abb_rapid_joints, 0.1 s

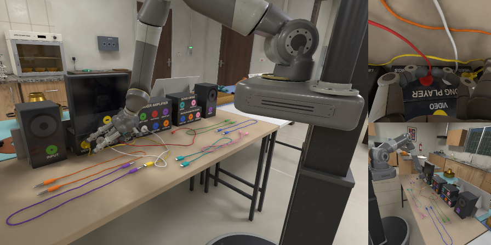R joints -27 60 -16 105 -9 -15 -40, 690 118 36, 51 1 -86, 16 98 10, 5, tips 0 -16 158, 30 124 157, 0 13 160, -30 125 157. Torso joints 867. Base. Camera -7 718 437, 47 -82 -32, -86 -51 4
MoveAbsJ [-26.7,60.3,-15.7,104.6,-9.0,-15.3,-40.0], vmax, fine, tool0;
g_MoveTo 5.4;
Set_thumb [0.0,-16.0,158.0];
Set_index [30.3,124.4,156.8];
Set_middle [0.0,12.7,160.0];
Set_ring [-30.3,124.8,156.8];
Set_torso [866.7];
Set_base [0.0,0.0,0.0];

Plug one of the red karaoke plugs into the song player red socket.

g_MoveTo 3.7;
Set_thumb [0.0,-17.6,158.0];
Set_index [30.3,123.7,157.6];
Set_middle [0.0,9.1,160.0];
Set_ring [-30.3,125.2,157.0];
